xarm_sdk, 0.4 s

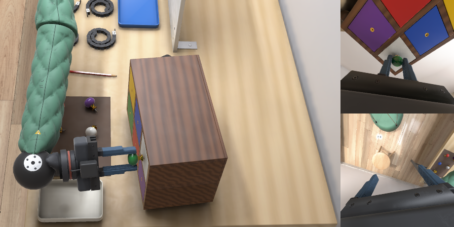R 541 47 400, 0 0 -100, 0 100 0, 110. L 987 467 165, 46 89 0, -54 28 80, 29. Camera 1497 41 1222, -42 43 -80, 61 79 10
right.set_servo_cartesian([540.8, 47.5, 399.7, -179.9, -0.1, -180.0])
right.set_gripper_position(850)
left.set_servo_cartesian([987.2, 466.7, 164.7, 90.2, 37.3, 153.0])
left.set_gripper_position(223)

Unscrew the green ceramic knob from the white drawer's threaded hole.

right.set_servo_cartesian([541.2, 47.4, 399.8, -179.9, -0.1, -180.0])
left.set_servo_cartesian([988.6, 467.3, 165.4, 266.0, 87.1, -31.2])
left.set_gripper_position(196)
